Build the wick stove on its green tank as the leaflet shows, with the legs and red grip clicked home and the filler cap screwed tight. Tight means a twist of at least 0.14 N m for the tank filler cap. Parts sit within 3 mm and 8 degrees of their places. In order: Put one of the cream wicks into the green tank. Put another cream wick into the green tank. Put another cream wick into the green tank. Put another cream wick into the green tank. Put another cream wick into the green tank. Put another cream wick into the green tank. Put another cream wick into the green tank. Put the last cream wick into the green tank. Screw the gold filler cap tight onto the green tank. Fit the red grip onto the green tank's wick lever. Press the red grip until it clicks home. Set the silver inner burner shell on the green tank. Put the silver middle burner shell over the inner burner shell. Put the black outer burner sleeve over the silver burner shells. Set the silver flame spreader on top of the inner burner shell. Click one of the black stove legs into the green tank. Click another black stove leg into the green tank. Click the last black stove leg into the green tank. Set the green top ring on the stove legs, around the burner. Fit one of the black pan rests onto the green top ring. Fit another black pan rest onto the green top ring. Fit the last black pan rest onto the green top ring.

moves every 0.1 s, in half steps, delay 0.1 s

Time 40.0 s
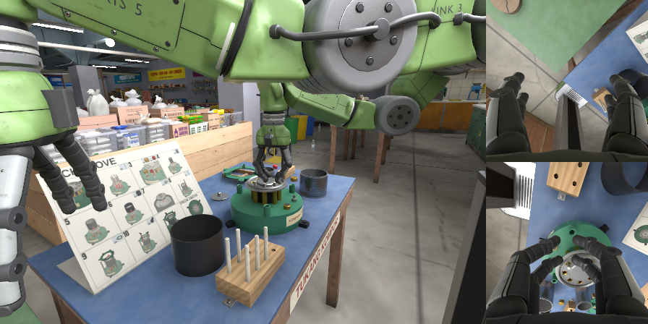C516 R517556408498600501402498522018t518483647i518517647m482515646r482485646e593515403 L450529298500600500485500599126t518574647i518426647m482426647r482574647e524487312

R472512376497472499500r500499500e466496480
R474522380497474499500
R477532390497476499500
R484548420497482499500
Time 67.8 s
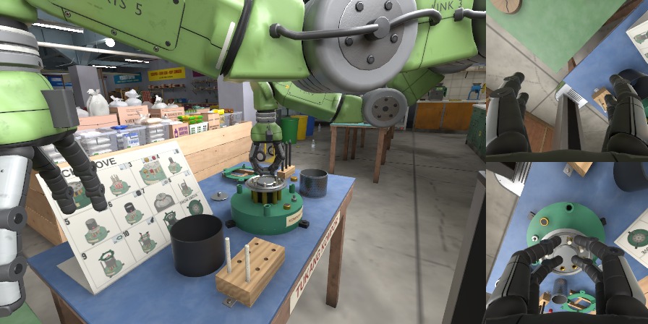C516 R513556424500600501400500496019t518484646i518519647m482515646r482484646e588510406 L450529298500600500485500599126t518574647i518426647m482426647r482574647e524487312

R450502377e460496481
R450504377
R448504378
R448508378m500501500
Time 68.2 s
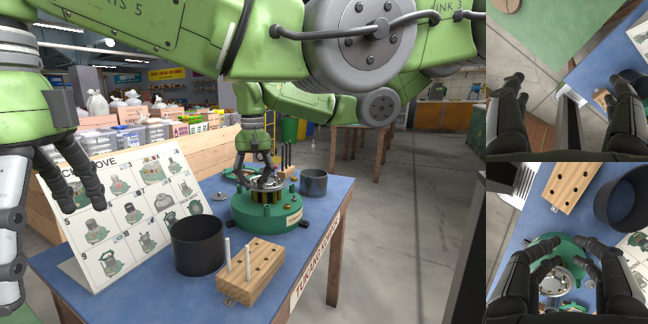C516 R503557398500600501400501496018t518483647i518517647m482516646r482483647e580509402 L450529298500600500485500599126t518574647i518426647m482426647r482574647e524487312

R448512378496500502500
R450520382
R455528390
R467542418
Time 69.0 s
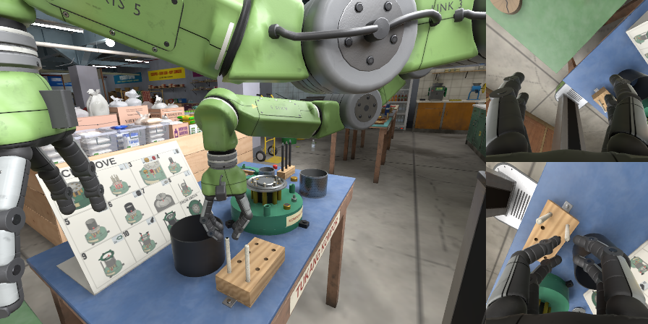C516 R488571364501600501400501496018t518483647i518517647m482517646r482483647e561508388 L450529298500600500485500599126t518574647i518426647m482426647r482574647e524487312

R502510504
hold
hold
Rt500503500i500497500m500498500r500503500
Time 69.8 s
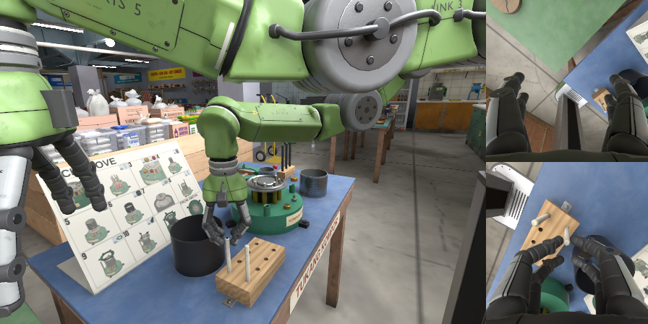C516 R488574364500600500400500496009t518488647i518513647m482514646r482487647e561509389 L450529298500600500485500599126t518574647i518426647m482426647r482574647e524487312

Rt500505500i500495500m500496500r500505500
Rt500499500i500500499m500496501r500506500
Ri500500499m500496500r500505500
Rm500495500
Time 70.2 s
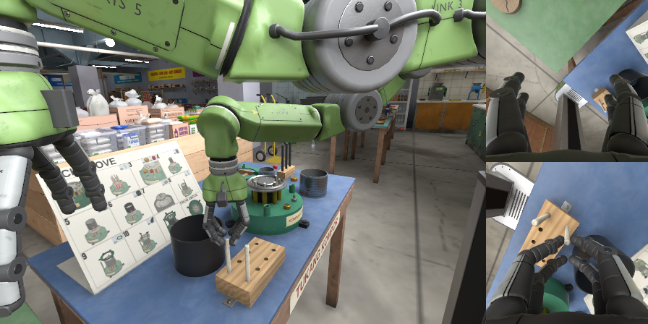C516 R488573364500600500400500496007t518489647i518512647m482510647r482494647e561509389 L450529298500600500485500599126t518574647i518426647m482426647r482574647e524487312

Rt500505498i500495498m500496498r500504498
Rt500509497i500488496m500491496r500510495
Rt500513495i500483493m500485492r500515492
R503494501i500482492m500484492r500516491
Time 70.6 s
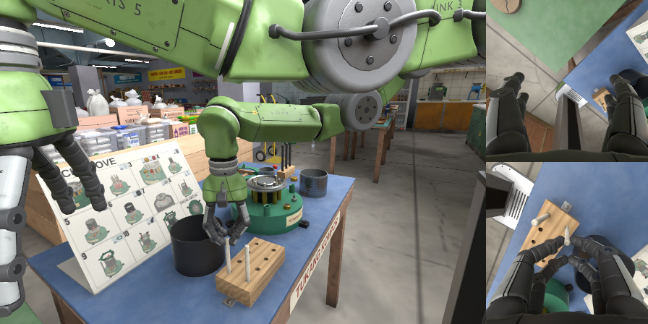C516 R488574364500600500400500496005t518491647i518511647m482507646r482496646e561509389 L450529298500600500485500599126t518574647i518426647m482426647r482574647e524487312

R503470501t500512495
R503442501r500515492
R505426509
R508422523
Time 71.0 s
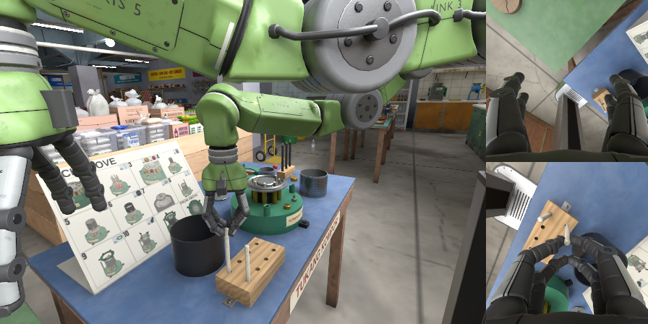C516 R488566364499600500400499496004t518491647i518511646m482507646r482496646e561508389 L450529298500600500485500599126t518574647i518426647m482426647r482574647e524487312

R515428558
R523436590
R529448614
R531454622
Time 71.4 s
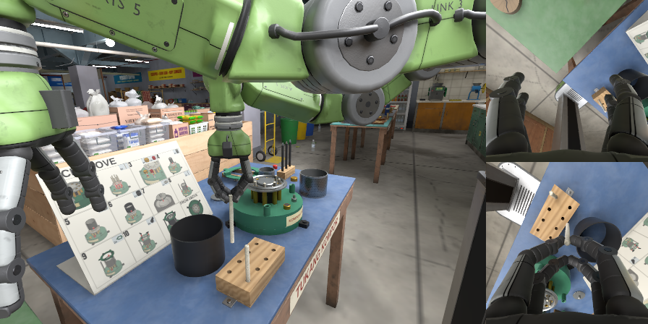C516 R491552377499600499400499496004t518491647i518511646m482507646r482496646e565506393 L450529298500600500485500599126t518574647i518426647m482426647r482574647e524487312

R532458626
R532462626
R532464626
R532466626
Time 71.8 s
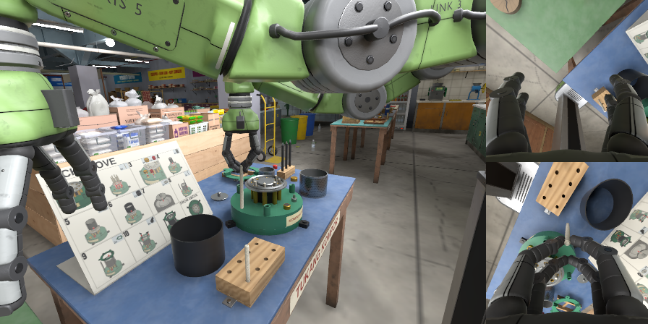C516 R497543403499600499400499496004t518491647i518511646m482507646r482496646e571504402 L450529298500600500485500599126t518574647i518426647m482426647r482574647e524487312

R533468628
R533470630
R534476631
R535482629
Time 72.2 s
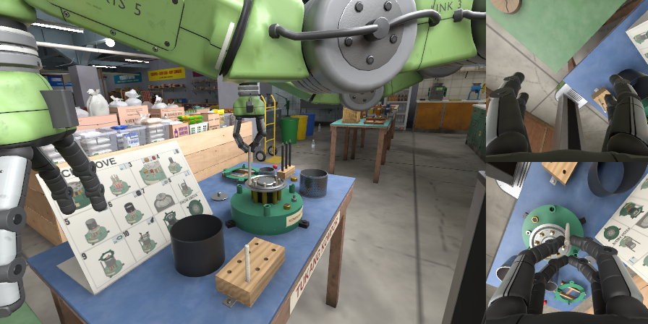C516 R503537429499600499400499496004t518491647i518511646m482507646r482496646e574500409 L450529298500600500485500599126t518574647i518426647m482426647r482574647e524487312

R531498617504500498500e500476534 Le500502500
R527512601
R517528566
R511536533
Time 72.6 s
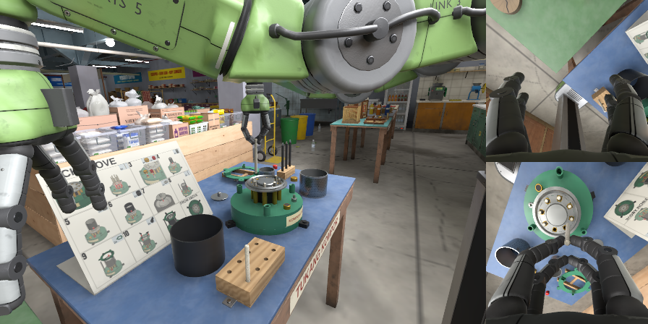C516 R508537452500600500400500496004t518491647i518511646m482507646r482496646e574496416 L450529298500600500485500599126t518574647i518426647m482426647r482574647e524487312

R506524511
hold
hold
hold
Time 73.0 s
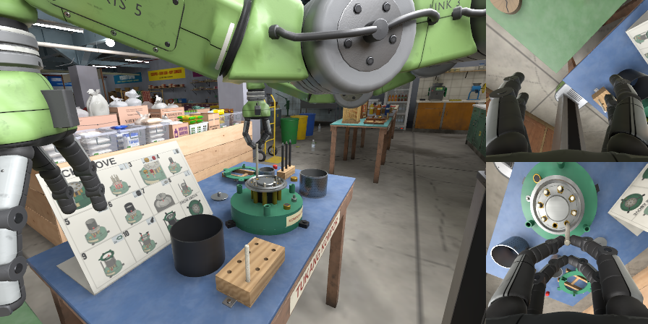C516 R509542454500600500400500496004t518491647i518511646m482507646r482496646e574498417 L450529298500600500485500599126t518574647i518426647m482426647r482574647e524487312

R503500501
R505504502499500498500
R505512502
R503522501
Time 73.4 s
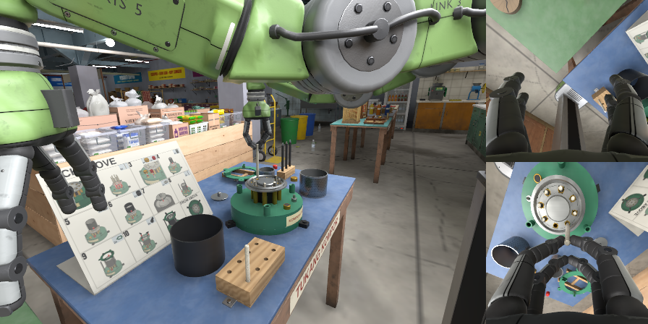C516 R509542454501600500400501496004t518491647i518511646m482507646r482496646e574498417 L450529298500600500485500599126t518574647i518426647m482426647r482574647e524487312

R502536499
R502548499
R502572499
R503590501
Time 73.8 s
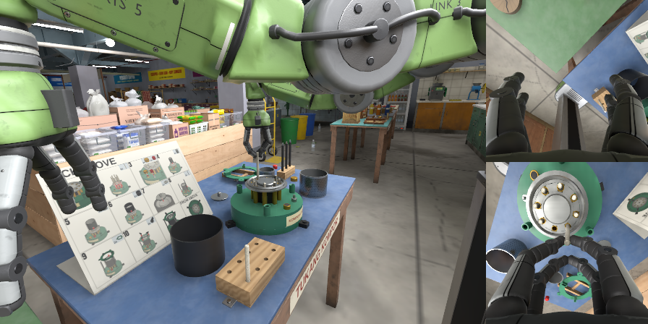C516 R509551454501600500400501496004t518491647i518511646m482507646r482496646e575502417 L450529298500600500485500599126t518574647i518426647m482426647r482574647e524487312

R503588501
R503572501
R502540499
R504514498
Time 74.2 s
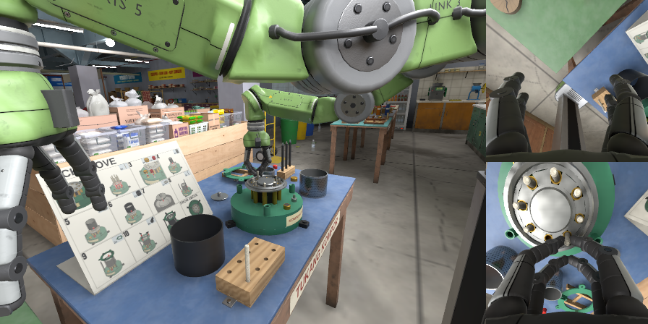C516 R509568454502600500400502496004t518491647i518511646m482507646r482496646e576508417 L450529298500600500485500599126t518574647i518426647m482426647r482574647e524487312

hold
hold
Rt500509496i500486494m500488494r500511494
R503494501t500503498i500495498m500496498r500504498
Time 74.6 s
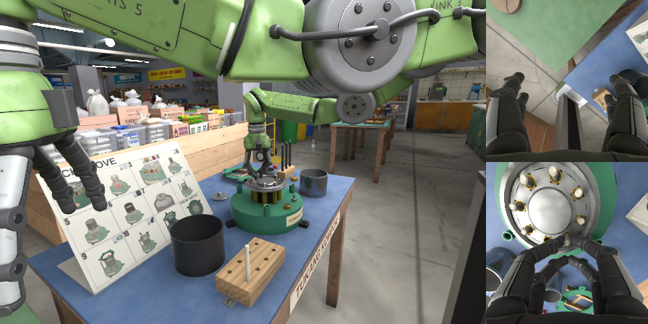C516 R509568454501600500400501496004t518491647i518511646m482507646r482496646e576509416 L450529298500600500485500599126t518574647i518426647m482426647r482574647e524487312

R502472499t500499500i500501500m500501500r500499500
R501450493t500499500r500499500
R498446462t500499500i500502500m500502500r500499500
R494458430t500498500i500502500m500502500r500498500
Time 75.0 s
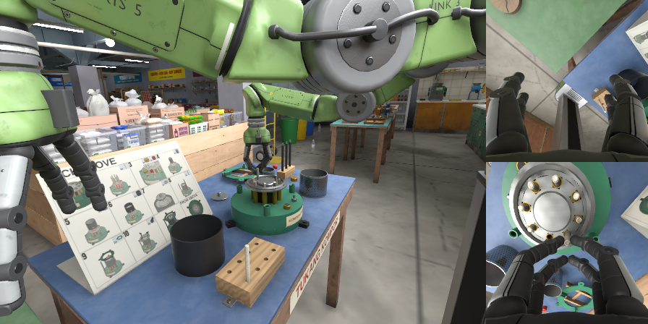C516 R509562453500600500400500496008t518489647i518513647m482509646r482494646e576508416 L450529298500600500485500599126t518574647i518426647m482426647r482574647e524487312

R490472397t500495500i500505500m500506500r500493500
R487482375t500494500i500505500m500507500r500490500
R487492366i500502500
R486496364
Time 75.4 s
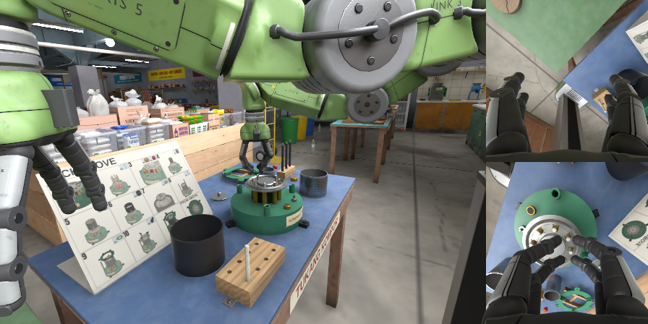C516 R507556431501600501400501496017t518484647i518517647m482515646r482487646e579508410 L450529298500600500485500599126t518574647i518426647m482426647r482574647e524487312

R486500364
R487502366r500499500
R487504366496500502500
R486506364
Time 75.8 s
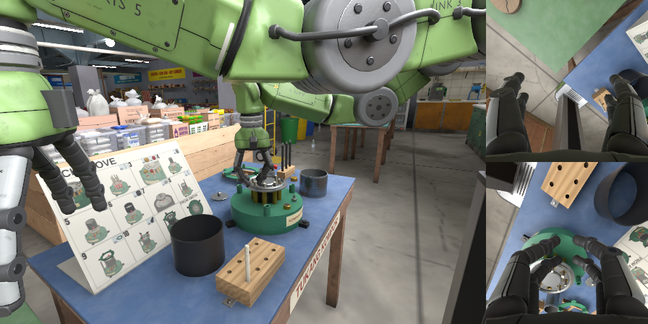C516 R503557403501600501400501496018t518483647i518517647m482516646r482484646e579509403 L450529298500600500485500599126t518574647i518426647m482426647r482574647e524487312

R486510364
R486512364
R486518369
R488528377
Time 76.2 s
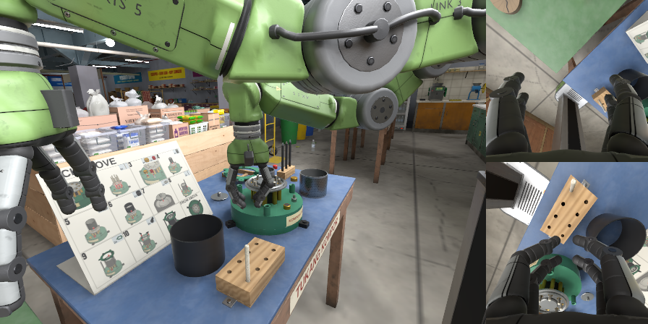C516 R500560371501600501400501496018t518483647i518517647m482516646r482483646e572510393 L450529298500600500485500599126t518574647i518426647m482426647r482574647e524487312

R492542409
R496554443
R500556475
R501546493
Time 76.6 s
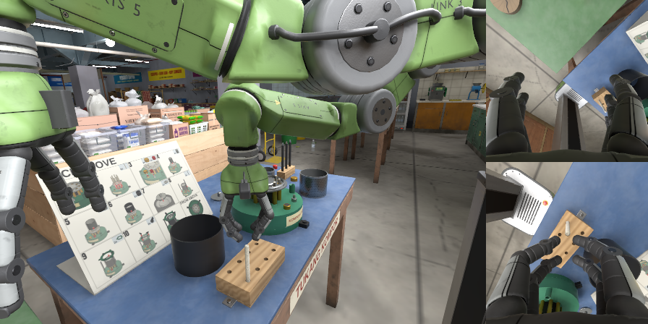C516 R498568357501600501400501496018t518483647i518517647m482516646r482483646e569510388 L450529298500600500485500599126t518574647i518426647m482426647r482574647e524487312

R501528502
hold
hold
hold
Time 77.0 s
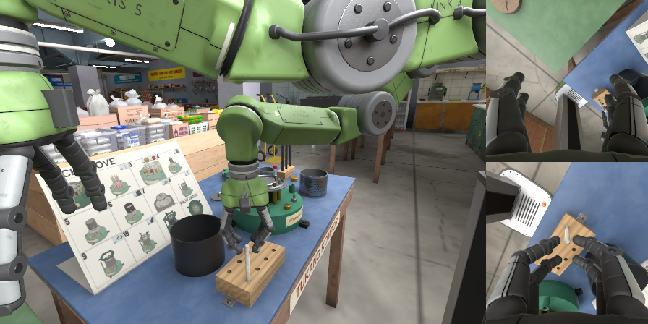C516 R498573357500600500400500496018t518483647i518517647m482516646r482483646e569512388 L450529298500600500485500599126t518574647i518426647m482426647r482574647e524487312

Rt500504500i500497500m500498500r500502500
Rt500506500i500495500m500496500r500504500
Rt500506500i500495500m500496500r500504500
Rt500506500i500494500m500496500r500504500
Rt500506500i500494500m500496500r500504500
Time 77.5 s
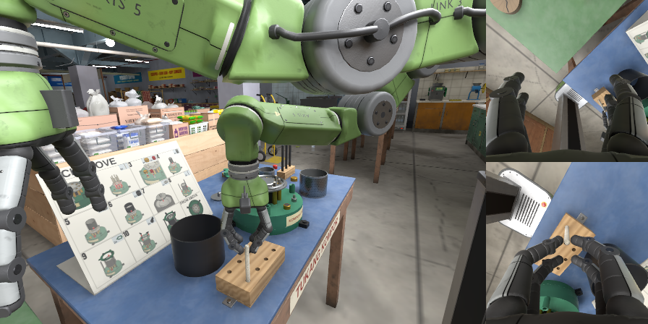C516 R498573357500600500400500496009t518488647i518513647m482514646r482486646e569512388 L450529298500600500485500599126t518574647i518426647m482426647r482574647e524487312

Rt500501499i500499499m500496500r500504500
Rm500496500r500504500
Rm500495500r500505500
Rm500495500r500505500
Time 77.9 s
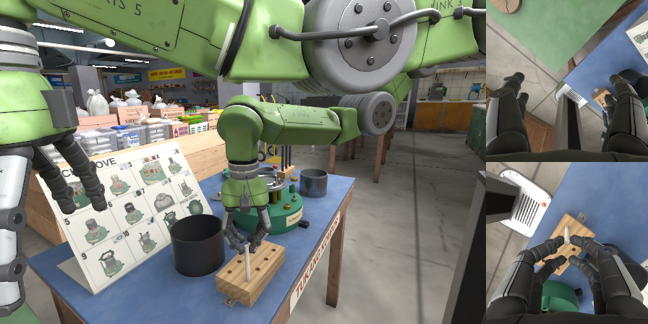C516 R498573357500600500400500496007t518489647i518512647m482509646r482491646e569512388 L450529298500600500485500599126t518574647i518426647m482426647r482574647e524487312

Rt500502499i500496499m500498499r500502499
Rt500507497i500490496m500493496r500507496
Rt500511495i500484493m500487492r500513492
R503494501t500512495i500484493m500486493r500515493
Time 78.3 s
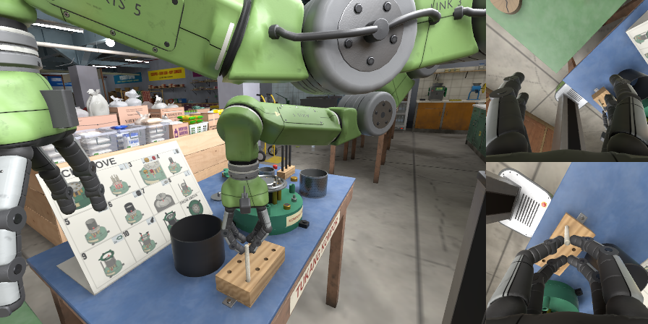C516 R498573357500600500400500496005t518490646i518511646m482506646r482494646e569512388 L450529298500600500485500599126t518574647i518426647m482426647r482574647e524487312

R503472501r500514493
R503446501i500484493
R504430507
R506424520
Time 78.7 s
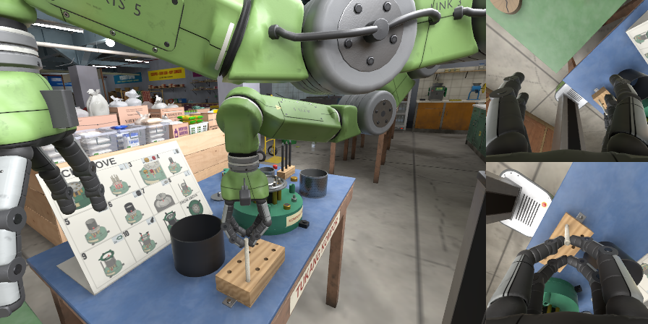C516 R498568357500600499400500496004t518491646i518511646m482506645r482495645e569511388 L450529298500600500485500599126t518574647i518426647m482426647r482574647e524487312

R513432550502502499500
R519440581502504499500
R524450608502506499500
R525456618502506499500
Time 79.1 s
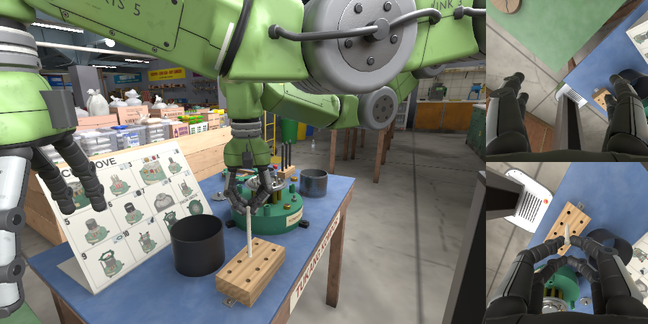C516 R500554367499600500400499497004t518491646i518511646m482506645r482495645e572509392 L450529298500600500485500599126t518574647i518426647m482426647r482574647e524487312

R527462622502506499500
R527464622501506497500
R527466622501506497500
R527468622502506499500
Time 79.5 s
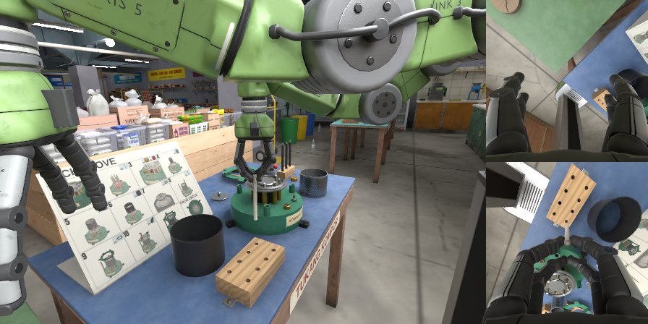C516 R505546391499600499400499502004t518491646i518511646m482506645r482495645e579507400 L450529298500600500485500599126t518574647i518426647m482426647r482574647e524487312

R528470624
R529472625504504498500
R529474625504506498500
R529476625504506498500
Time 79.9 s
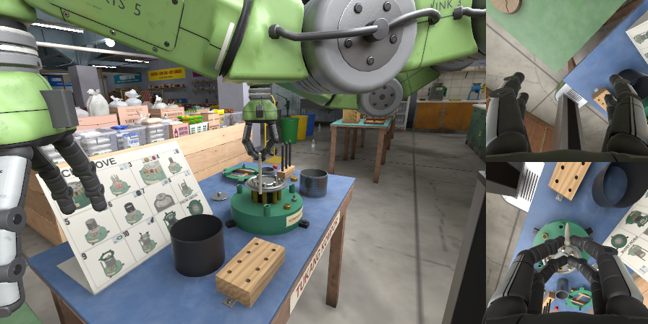C516 R510539416499600499400499505004t518491646i518511646m482506645r482495645e582503405 L450529298500600500485500599126t518574647i518426647m482426647r482574647e524487312

R527482626502506499500
R528488624502506499500
R527500613502506499500
R522514595
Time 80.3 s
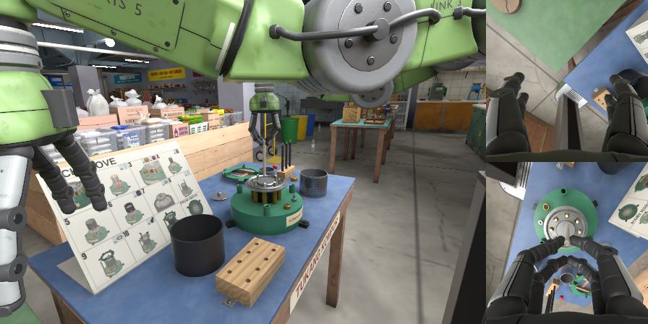C516 R515535442499600499400500509004t518491646i518511646m482506645r482495645e582499411 L450529298500600500485500599126t518574647i518426647m482426647r482574647e524487312

R515530562502502499500
R509534529
R505522509
R504508503
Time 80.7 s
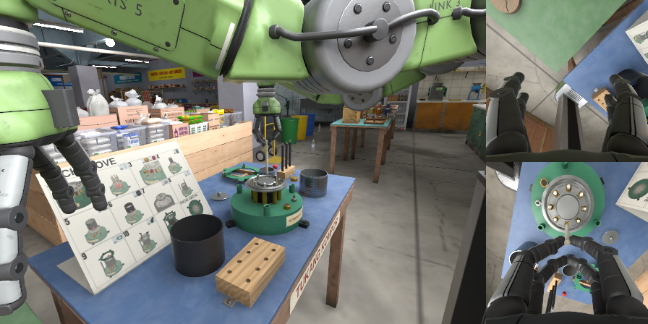C516 R518540455500600499401500511004t518491646i518511646m482506645r482495645e580501416 L450529298500600500485500599126t518574647i518426647m482426647r482574647e524487312

hold
hold
R503500501
R504504500499500503500
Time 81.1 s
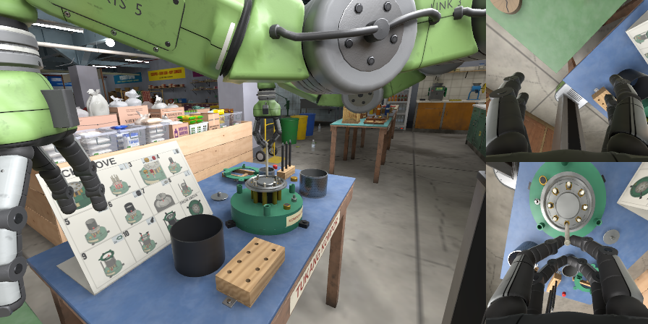C516 R518542456500600500401500511004t518491646i518511646m482506645r482495645e580502416 L450529298500600500485500599126t518574647i518426647m482426647r482574647e524487312

R504512500
R504522500
R503534501
R502548499
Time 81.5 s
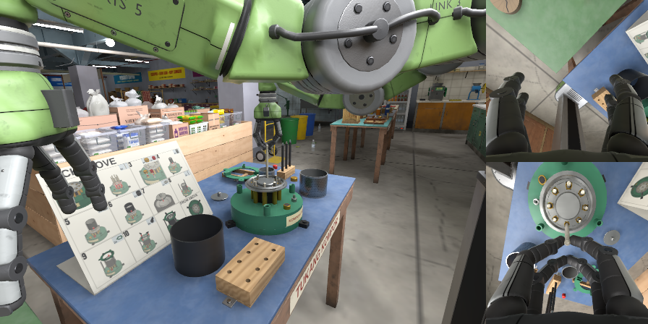C516 R519544456499600500401499512004t518491646i518511646m482506645r482495645e581504416 L450529298500600500485500599126t518574647i518426647m482426647r482574647e524487312

R502572499
R502590499
R503588501
R503572501
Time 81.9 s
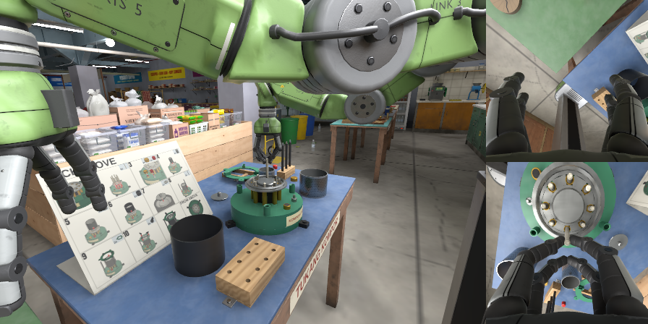C516 R518558456500600499401500511004t518491646i518511646m482506645r482495645e582510415 L450529298500600500485500599126t518574647i518426647m482426647r482574647e524487312

R503542501
R502514499
hold
hold
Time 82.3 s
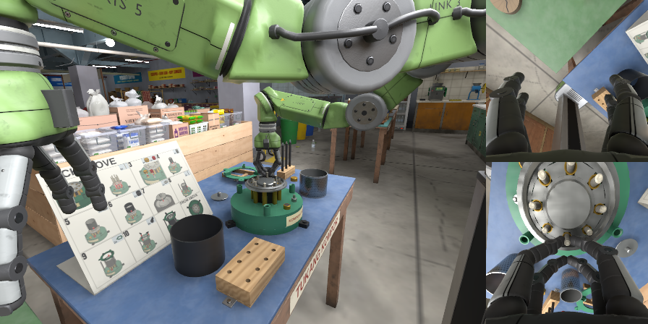C516 R518568456499600499401499512004t518491646i518511646m482506645r482495645e583513414 L450529298500600500485500599126t518574647i518426647m482426647r482574647e524487312

Rt500505498i500492497m500493497r500507497
R503492501t500499500i500499500m500499500r500501500
R503470501500498500500i500501500m500501500r500499500
R505450504500492500500t500499500i500502500m500501500r500499500
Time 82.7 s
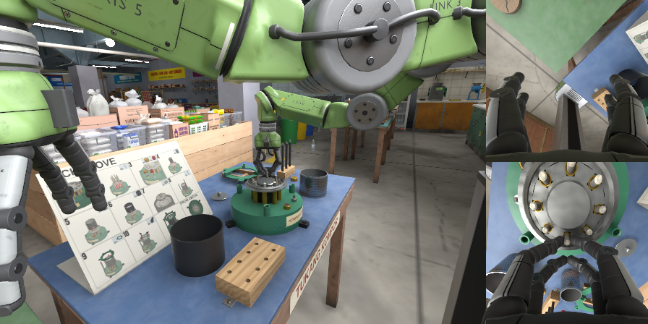C516 R518567456499600500401499511006t518489647i518511647m482507646r482494646e583513414 L450529298500600500485500599126t518574647i518426647m482426647r482574647e524487312

R513452516500472500500t500499499i500502499m500502499r500498499
R522466532499450498500t500498500i500502500m500503500r500497500
R529484541499432498500t500495500i500505500m500508500r500492500
R530494547500422500500r500492501
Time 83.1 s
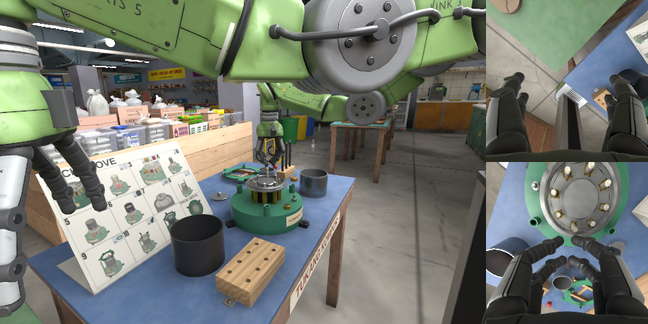C516 R521559460499600499401499486011t518488646i518514646m482509646r482491646e583510415 L450529298500600500485500599126t518574647i518426647m482426647r482574647e524487312

R533502548500416500500t500496500i500502500m500506501
R533504548502416499500
R532508546502416499500
R532510546502418499500r500499500
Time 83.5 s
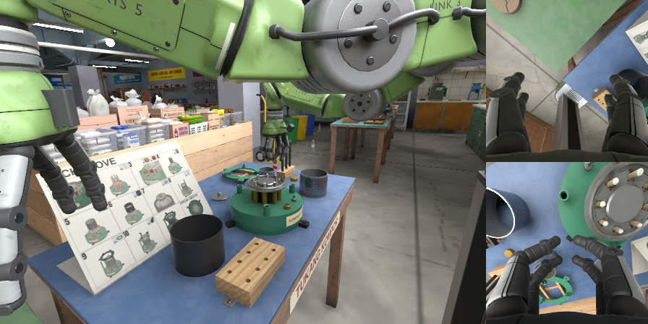C516 R527559470500600499426499433018t518483646i518517646m482516646r482484646e584508418 L450529298500600500485500599126t518574647i518426647m482426647r482574647e524487312

R533512548500418500500e502484517 Le498502501
R533512548501416502500
R533512548503416501500
R533514548503418501500
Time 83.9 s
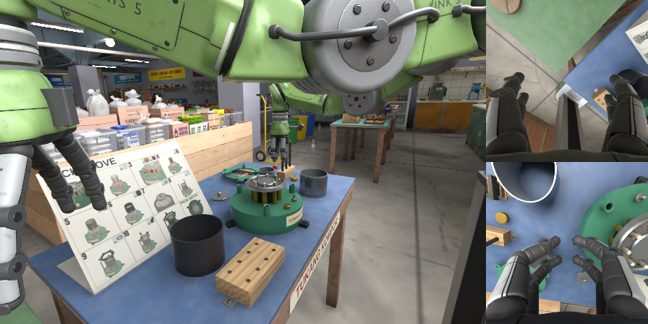C516 R535563481500600499484499401018t518483646i518517646m482516647r482483646e584504423 L450529298500600500485500599126t518574647i518426647m482426647r482574647e524487312

R533514548502418499500
R532514546500416500500
R532514546501416502500
R532516546501418502500
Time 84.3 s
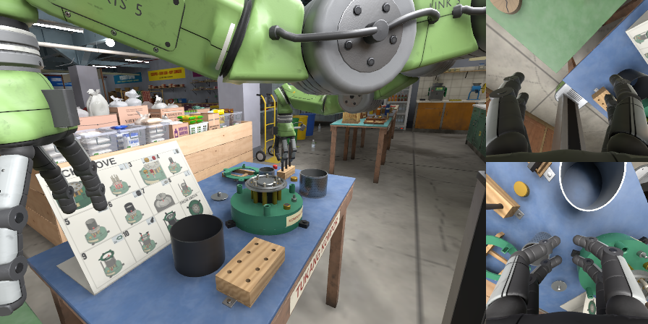C516 R540565490500600499535499406018t518483646i518517646m482516647r482483646e584503427 L450529298500600500485500599126t518574647i518426647m482426647r482574647e524487312

R532516546503418501500
R532516546503416501500
R534518546503416501500
R533518548502418499500
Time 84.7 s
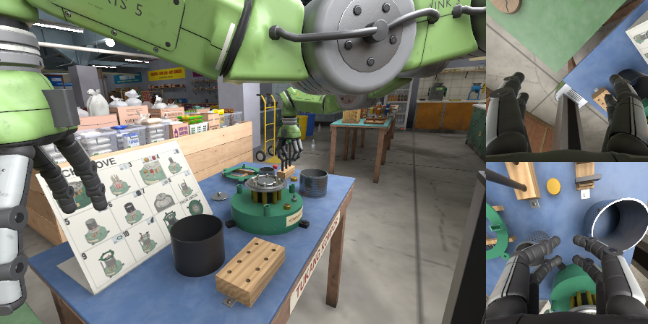C516 R547570501500600500586500449018t518483646i518517646m482516647r482483646e584501434 L450529298500600500485500599126t518574647i518426647m482426647r482574647e524487312

R533518548502418499500
R532520546501418502500
R532522546501416502500
R532524546501416502500
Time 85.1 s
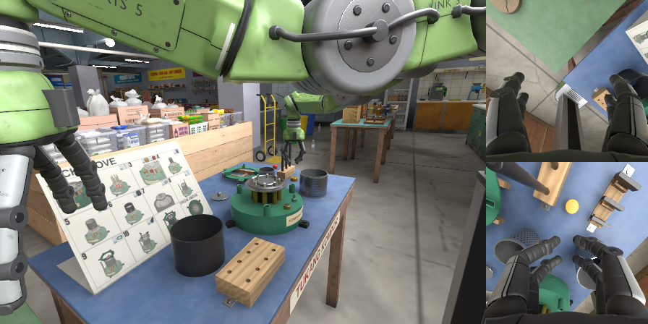C516 R553574510500600499600500498018t518483646i518517646m482516647r482483646e584499440 L450529298500600500485500599126t518574647i518426647m482426647r482574647e524487312

R532528546502418499500
R530532543503426501500
R521538530503446501500
R513540516503466501500
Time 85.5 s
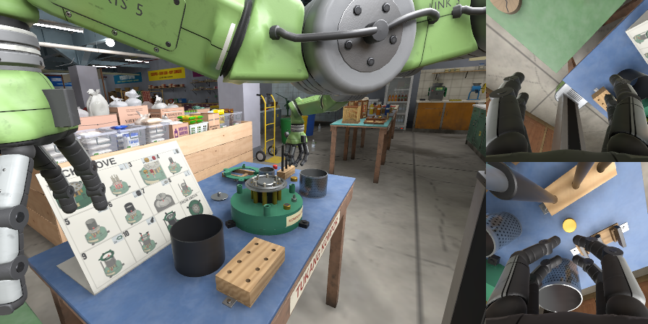C516 R559581520500600500584500554018t518483646i518517646m482516647r482483646e584495451 L451529298500600500485500599126t518574647i518426647m482426647r482574647e524487312

R505526504
R503508501500496500500
hold
hold
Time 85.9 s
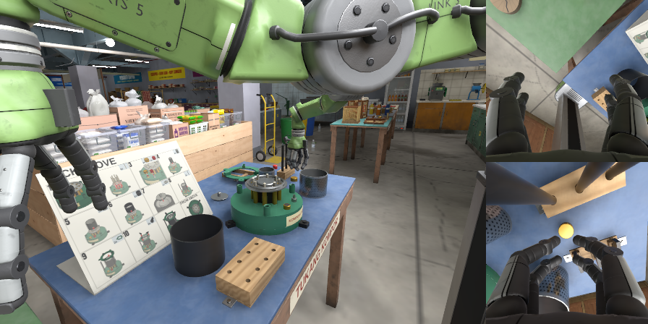C516 R560585521500600499580500560018t518483646i518517646m482516647r482483646e584495453 L451529298500600500485500599126t518574647i518426647m482426647r482574647e524487312

hold
hold
R499498498
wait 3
R499502498t500494500i500506500m500507500r500494500
R499508498t500488500i500512500m500512500r500488500
